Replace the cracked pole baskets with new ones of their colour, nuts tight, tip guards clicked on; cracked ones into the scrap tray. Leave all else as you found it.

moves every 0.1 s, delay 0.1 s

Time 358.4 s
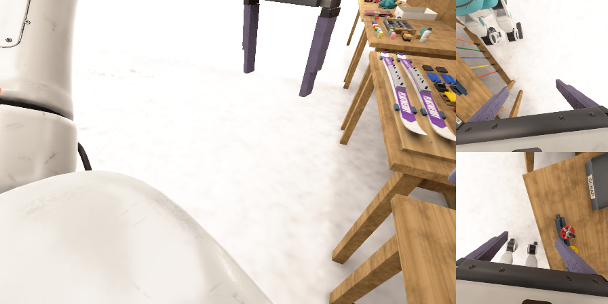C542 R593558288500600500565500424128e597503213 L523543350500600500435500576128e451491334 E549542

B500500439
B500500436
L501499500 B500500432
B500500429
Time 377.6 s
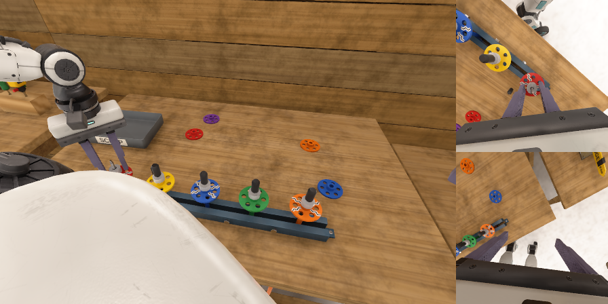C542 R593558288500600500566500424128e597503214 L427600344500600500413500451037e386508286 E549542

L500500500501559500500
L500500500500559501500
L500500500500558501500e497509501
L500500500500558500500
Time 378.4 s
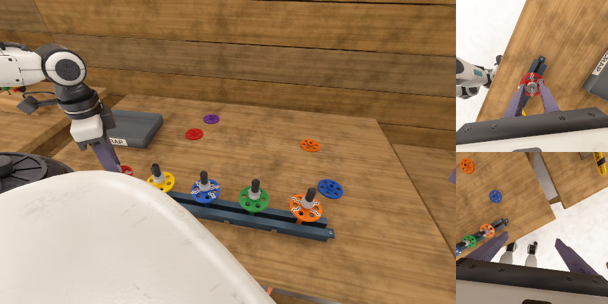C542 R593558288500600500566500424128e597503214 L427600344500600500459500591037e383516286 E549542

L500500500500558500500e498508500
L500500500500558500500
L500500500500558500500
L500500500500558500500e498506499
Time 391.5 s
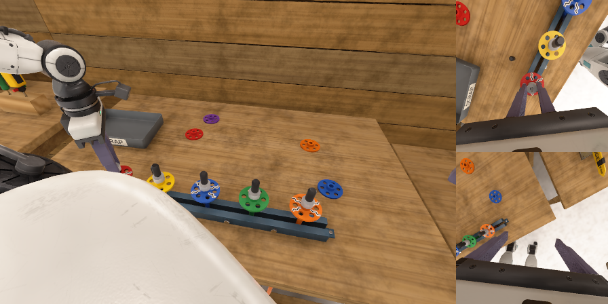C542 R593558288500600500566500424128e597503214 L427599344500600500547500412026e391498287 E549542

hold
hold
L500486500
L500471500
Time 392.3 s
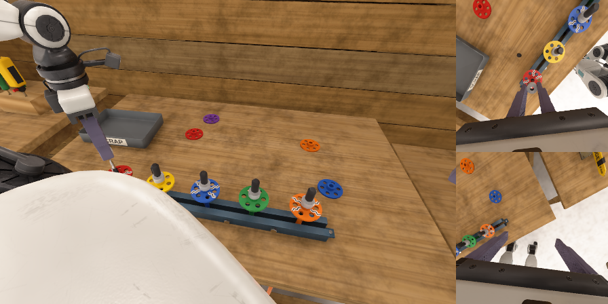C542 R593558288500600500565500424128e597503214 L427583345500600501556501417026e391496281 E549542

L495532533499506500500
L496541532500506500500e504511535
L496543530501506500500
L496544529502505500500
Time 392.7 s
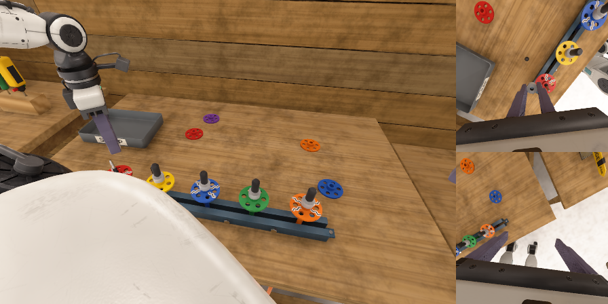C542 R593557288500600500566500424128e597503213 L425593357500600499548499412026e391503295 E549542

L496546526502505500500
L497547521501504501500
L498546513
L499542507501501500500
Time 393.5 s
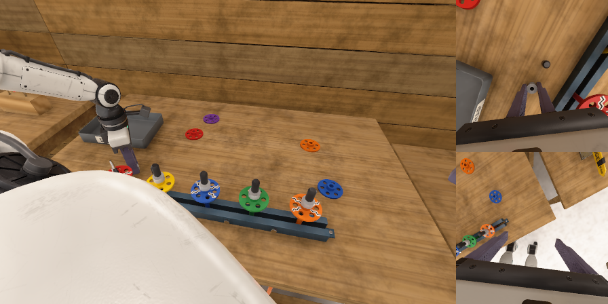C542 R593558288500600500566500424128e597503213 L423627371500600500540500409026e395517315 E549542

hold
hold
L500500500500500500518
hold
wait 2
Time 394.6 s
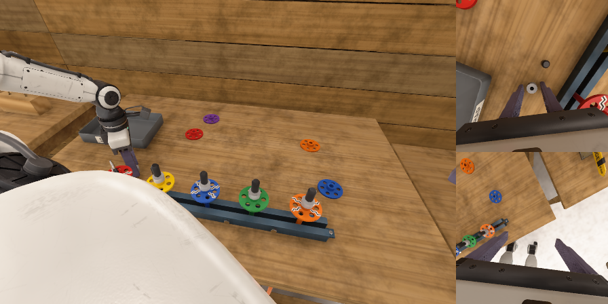C542 R593558288500600500566500424128e597503213 L423626370500600500537500407044e395517315 E549542

L501453494500542500500
L502451486499548500500
L503456477499550500500e489491471
L505466466499551500500e488493466
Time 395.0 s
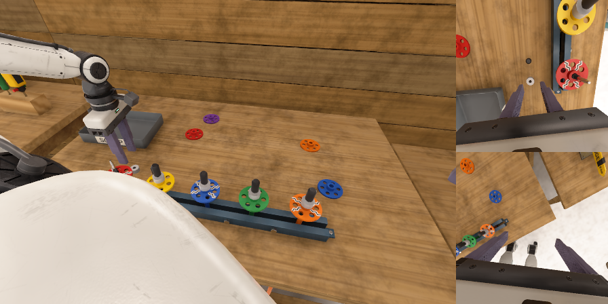C542 R593558288500600500566500424128e597503214 L424607367500600501479501402044e392511306 E549542

L506478456499550500500e489493462
L507492456499548500500e490497465
L506506463499546500500
L504515476499536500500
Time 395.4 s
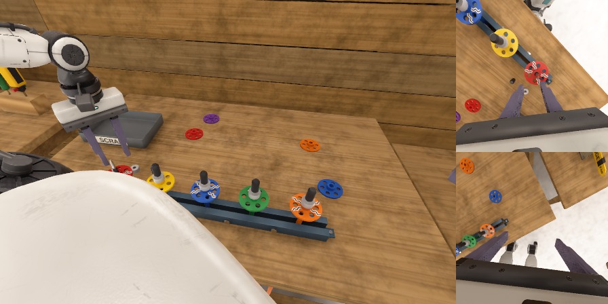C542 R593558288500600500565500424128e597503214 L426597351500600501418500443044e387508290 E549542

L502517490499520500500
L500512498499508500460
L500506499499503500460
L500501500500501500460
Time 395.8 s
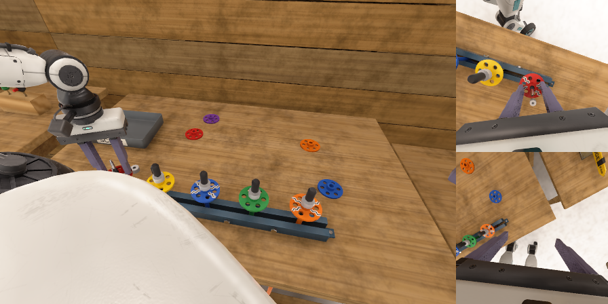C542 R593558288500600500566500424128e597503214 L427603344500600500403500476044e386509287 E549542

L500500500500500500460
L500500500500499500478
hold
hold
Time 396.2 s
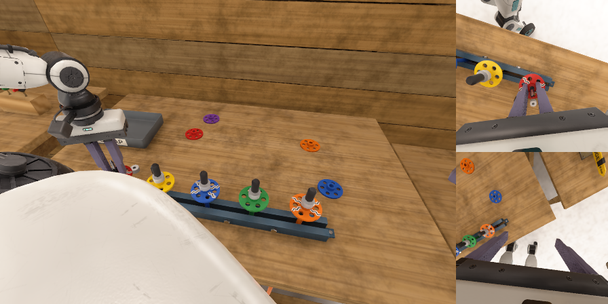C542 R593557288500600500566500424128e597503214 L427603344500600500403500476021e386509287 E549542

hold
L500485500500499500500
L500469500500497500500
L500456500500496500500
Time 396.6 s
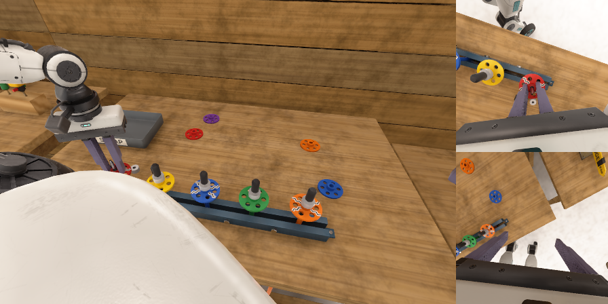C542 R593557288500600500566500424128e597503213 L427599344500600500403500475021e386509286 E549542

L500452503500495500500e498502492
L496466516500494500500e496512507
L494486532499493499500e500511525
L492506544499493500500
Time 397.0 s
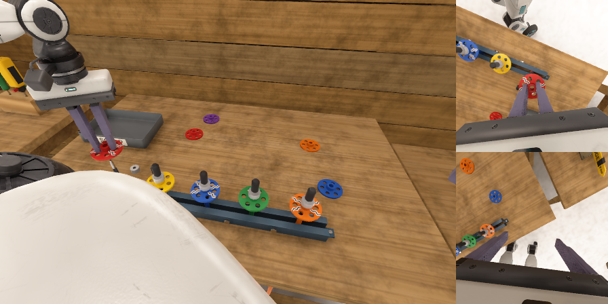C542 R593557288500600500566500424128e597503214 L426582349500600500406500467021e385510284 E549542

L491519548500494500500
L490524549501495500500e511507537
L490524550502495501500
L490524550502495501500
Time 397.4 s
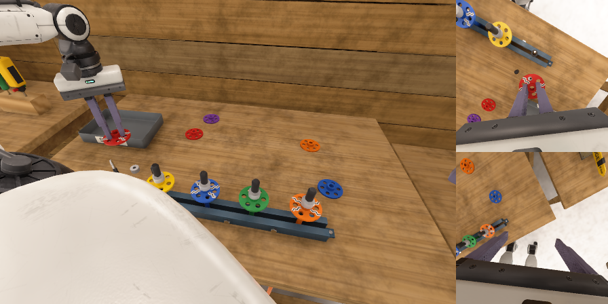C542 R593558288500600500565500424128e597503214 L422590369501600499409500459021e389513301 E549542

L490524550501495501500
L490524550501495501500
L490523550502494501500
L489523551502494501500
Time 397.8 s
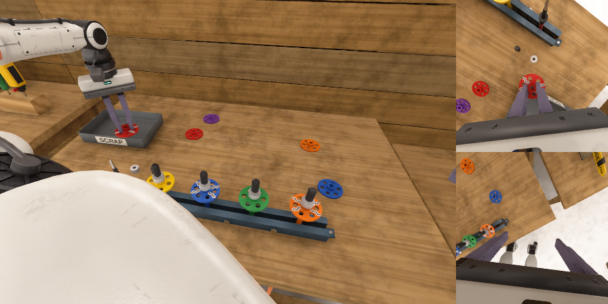C542 R593557288500600500566500424128e597503213 L418600391501600499413500451021e396522318 E549542

L490522549502495501500
L492519539501496501500
L494514528501497501500
L497507515
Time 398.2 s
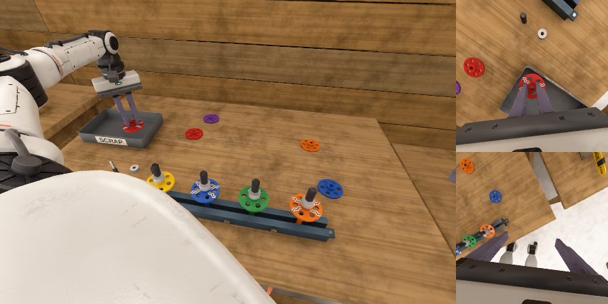C542 R593557288500600500566500424128e597503213 L415608408501600499416500445021e409537333 E549542

L498502506
hold
hold
hold
L500511500
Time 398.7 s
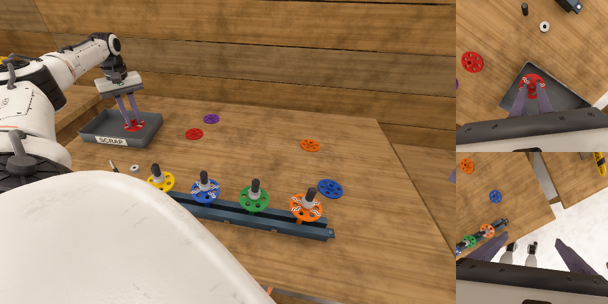C542 R593557288500600500566500424128e597503214 L414610412500600500417500444021e413541337 E549542

L500523500
L500529500
L500529500
L500523500
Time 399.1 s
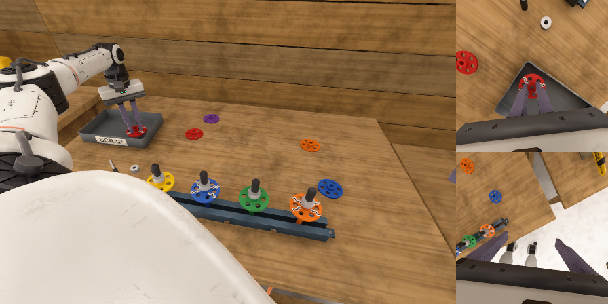C542 R593557288500600500566500424128e597503214 L414618412500600500417500444021e414543337 E549542

L500514501
L500506500
L500502500
L500501500
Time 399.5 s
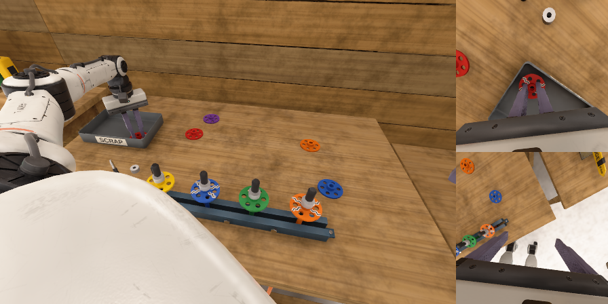C542 R593557288500600500566500424128e597503214 L414625412500600500417500444021e416545338 E549542

hold
L500501500500500500523
hold
hold
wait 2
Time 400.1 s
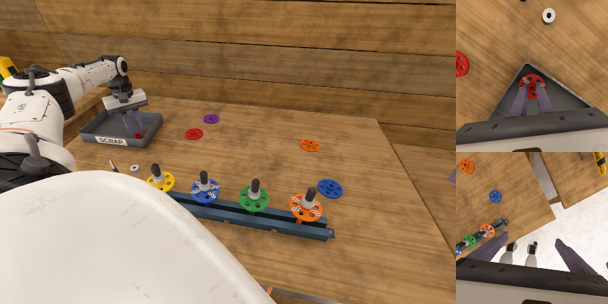C542 R593557288500600500565500424128e597503214 L414625412500600500417500444021e416545338 E549542

hold
L500497500
L500485501
L502471501
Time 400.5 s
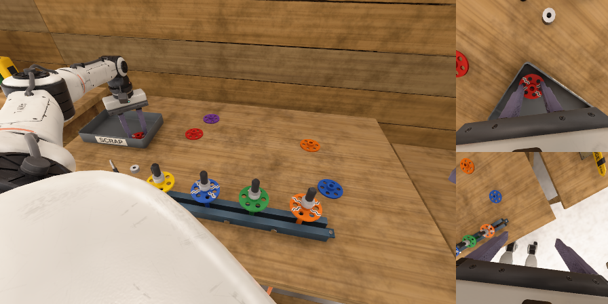C542 R593557288500600500565500424128e597503214 L414625412500600500417500444044e416545338 E549542

L509460501
L517457502
L532468505
L545484508
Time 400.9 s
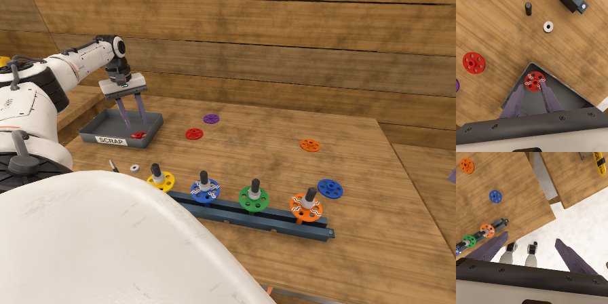C542 R593557288500600500566500424128e597503214 L417611412500600500417500444044e414541337 E549542

L552499509
L552508508
L552512508e529507512
L552514509
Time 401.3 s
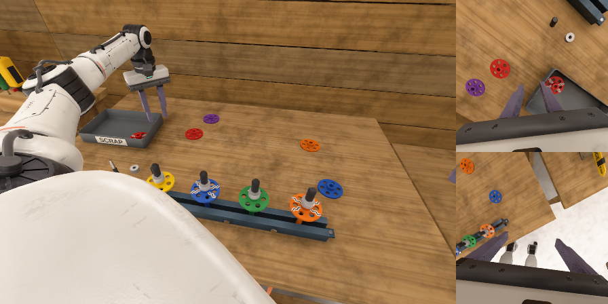C542 R593557288500600500566500424128e597503214 L439607416500600500417500444044e424545342 E549542

L551517509
L546520507
L533521505
L518519503
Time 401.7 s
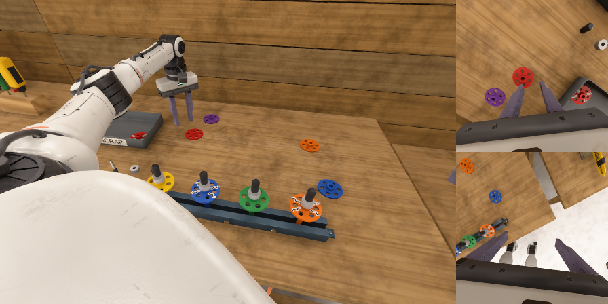C542 R593558288500600500566500424128e597503213 L461614419500600500417500444044e440549347 E549542

L507512502
L502505501
hold
hold
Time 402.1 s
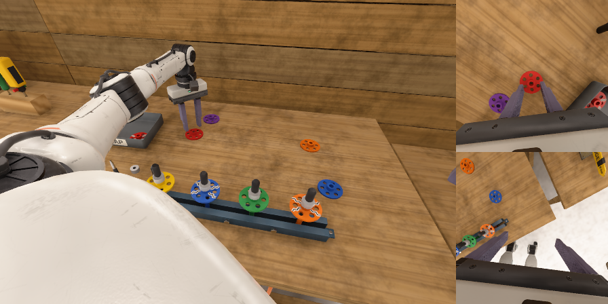C542 R593558288500600500566500424128e597503213 L466620420500600500417500444044e446551348 E549542

hold
L502508499
L503515498
L502516499
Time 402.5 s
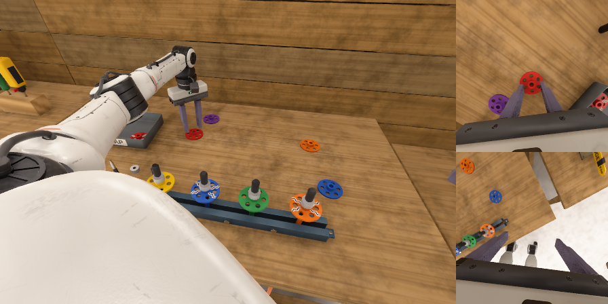C542 R593558288500600500566500424128e597503214 L466622420500600500417500444044e445551348 E549542

L500512500
L500506500
hold
hold
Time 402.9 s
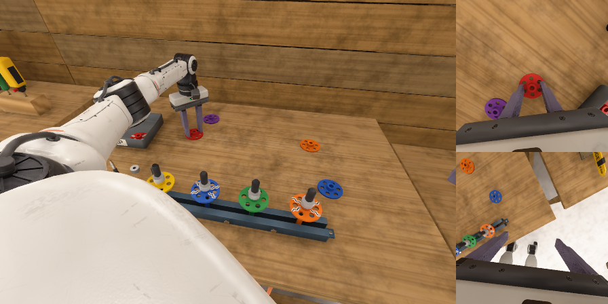C542 R593558288500600500566500424128e597503214 L466626420500600500417500444044e446554347 E549542

L500500500500500500460
L500500500500500500460
L500500500500500500460
L500500500500500500460
hold
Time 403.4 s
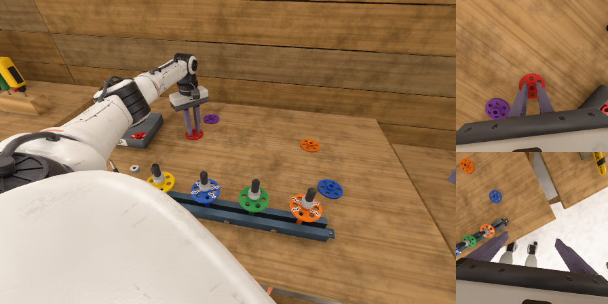C542 R593558288500600500566500424128e597503214 L466626420500600500417500444023e446554347 E549542

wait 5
L500485500
L500469500
L499456498
L498449495
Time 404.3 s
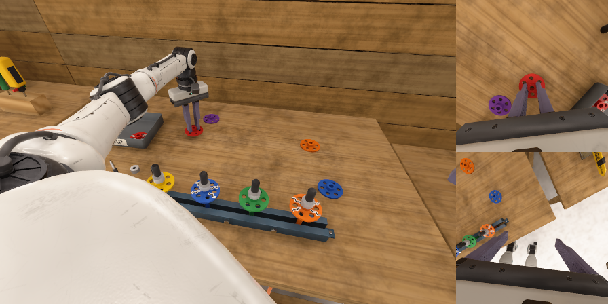C542 R593558288500600500566500424128e597503213 L466620420500600500417500444023e445551347 E549542

L493449487
L488455477
L482466466e452487486
L478477458
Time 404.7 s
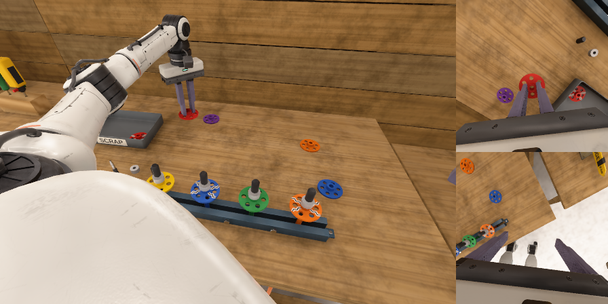C542 R593558288500600500565500424128e597503214 L463598414500600501417500444023e434546346 E549542

L475488452
L475493450
L475494450
L475495450
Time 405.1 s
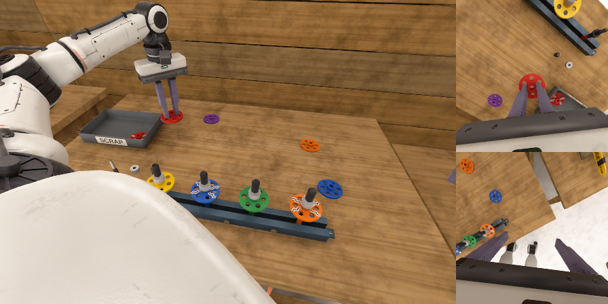C542 R593558288500600500566500424128e597503214 L453591395499600502417500444023e410537334 E549542

L475496450e465471458
L475496450e469476455
L475495450e473480453
L475495450
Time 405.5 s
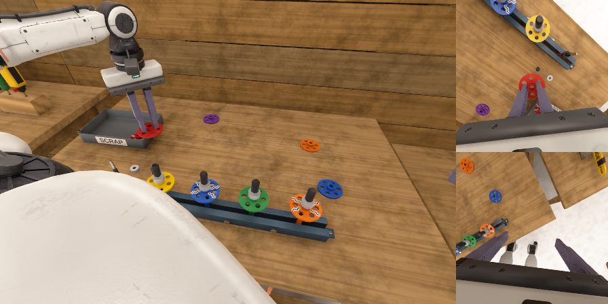C542 R593558288500600500565500424128e597503214 L443589376499600501417500444023e393524315 E549542

L475495450
L476495453
L481496462
L486497473
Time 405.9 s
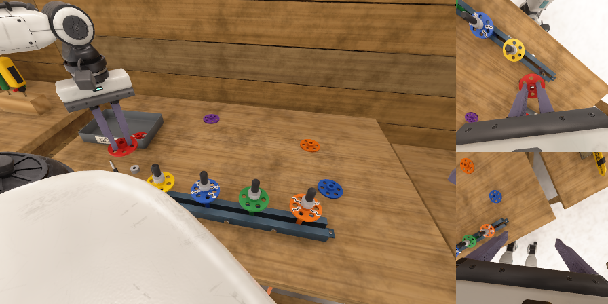C542 R593558288500600500565500424128e597503214 L431586352500600501417501444023e384517292 E549542

L492499486
L497500495
hold
hold
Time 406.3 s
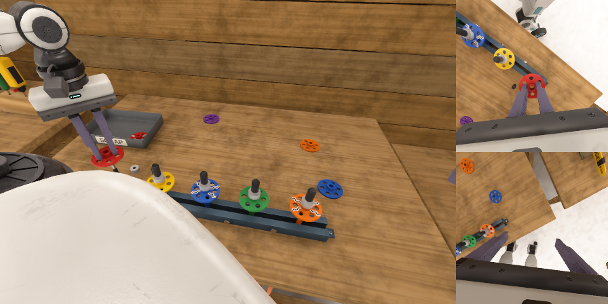C542 R593558288500600500566500424128e597503214 L427585344500600500417500444023e383516283 E549542

hold
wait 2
L500507500
L500515500
L501518500
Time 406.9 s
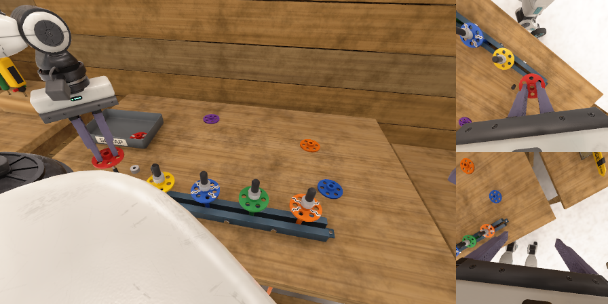C542 R593558288500600500566500424128e597503214 L427587344500600500417500444023e383516284 E549542

L500518500e499506502
L500518500
L500518500
L500518500
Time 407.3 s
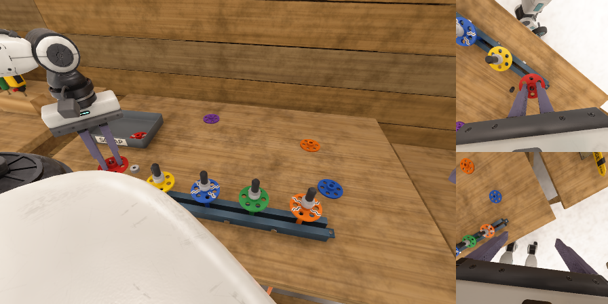C542 R593557288500600500565500424128e597503214 L427595344500600500417500444023e382517284 E549542

L500517500
L500515500
L500511500
L500506499
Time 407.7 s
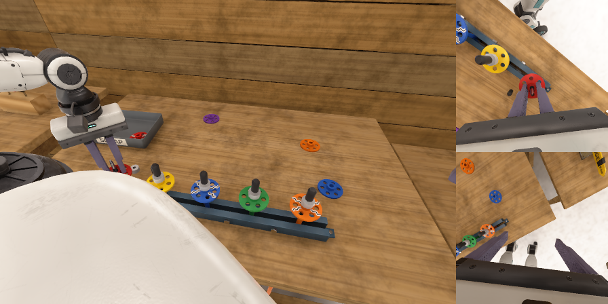C542 R593557288500600500566500424128e597503214 L427603344500600500417500444023e383518286 E549542

hold
L500501500
hold
L500501500500500500521
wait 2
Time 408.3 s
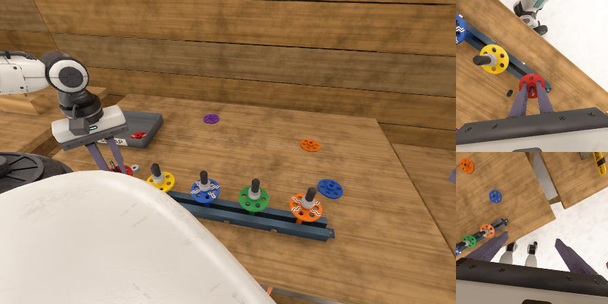C542 R593558288500600500566500424128e597503214 L427603344500600500417500444022e383518286 E549542

hold
hold
hold
L500498500
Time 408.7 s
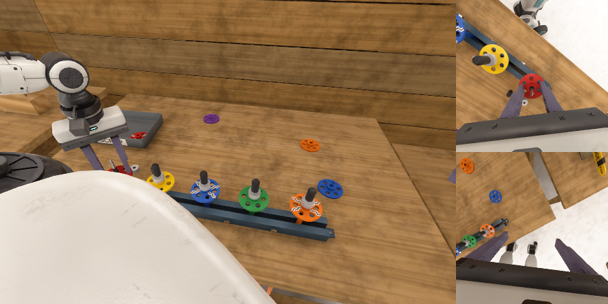C542 R593557288500600500566500424128e597503214 L427603344500600500417500444043e383518286 E549542

L500487500
L500473501500499500500
L499461505500493500500e500497497
L498458511499485500500
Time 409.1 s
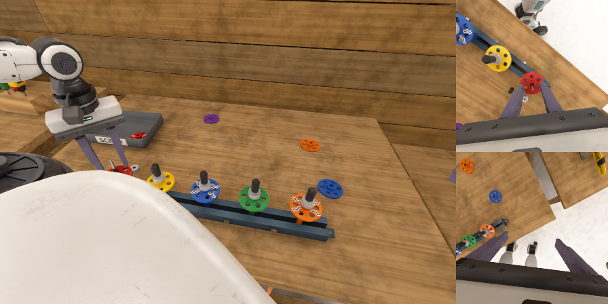C542 R593557288500600500566500424128e597503214 L427595345500600500418500443043e383517285 E549542

L497474522499471500500
L496496531500459500500
L496516536500453500500
L495529535500454500500e508504530
